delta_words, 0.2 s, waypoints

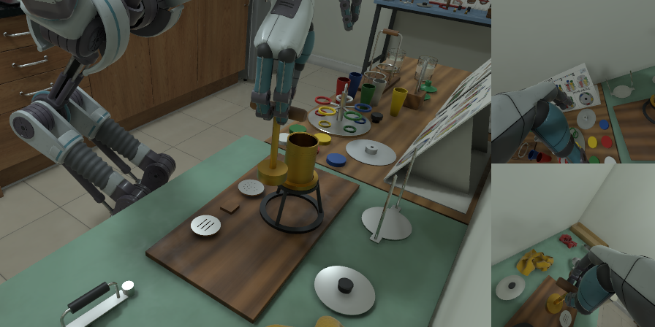R 66 259 559, -1 100 0, -44 0 -90, 13, tips 22 39 153, 33 73 154, 9 72 154. L 179 213 951, 0 100 0, -97 0 24, 119, tips 22 14 152, 30 -130 154, 6 -130 154. Camera 556, 3 55 84, 100 -6 0

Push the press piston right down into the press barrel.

R right 26 up 29 away 36 ccw 1 close 13t502523493i499490496m499489495 L right 0 tipaway 0
